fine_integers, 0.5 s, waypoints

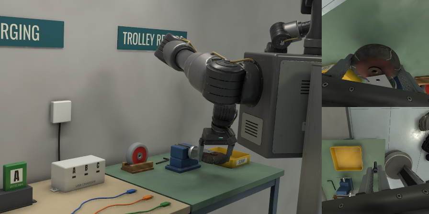R 567 -185 1128, 0 0 -100, -72 -69 0, 12. L 470 94 928, 34 -2 -94, 7 100 0, 99. Base. Camera -1016 755 1352, 95 -28 -15, -28 -96 6
56662,-18546,112840,28901,-12277,18,1166,46981,9447,92848,927,27880,-192,9949,0,0,0

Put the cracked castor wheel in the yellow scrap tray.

56641,-18552,112857,28905,-12277,22,15,42873,6250,94539,2226,27968,-293,8957,-4,0,3
